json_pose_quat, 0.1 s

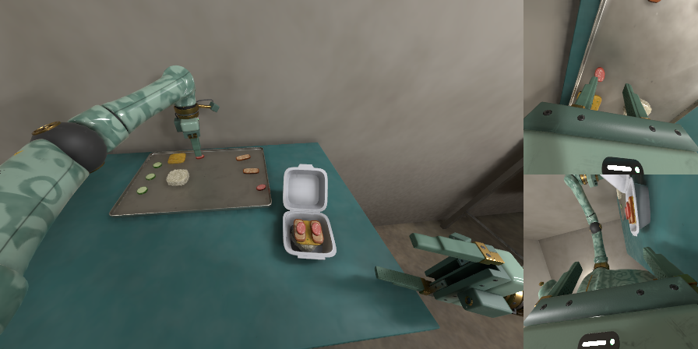R 418 -158 101, -3 100 1, 0 1 -100, 110. L 666 397 58, -1 0 -100, -82 -57 1, 46. Base. Head 17 41. Camera 232 25 399, 72 22 -66, 30 -96 0
{"right": {"position": [0.418, -0.158, 0.101], "rotation": [0.710, -0.704, -0.009, 0.012], "gripper": 0.110}, "left": {"position": [0.666, 0.397, 0.058], "rotation": [0.002, 0.886, -0.465, -0.007], "gripper": 0.046}, "base": [0.000, 0.000, 0.000], "head": [0.300, 0.723]}

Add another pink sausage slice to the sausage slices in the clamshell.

{"right": {"position": [0.417, -0.158, 0.101]}, "left": {"position": [0.675, 0.408, 0.058], "rotation": [-0.002, 0.876, -0.482, -0.004]}, "head": [0.297, 0.722]}
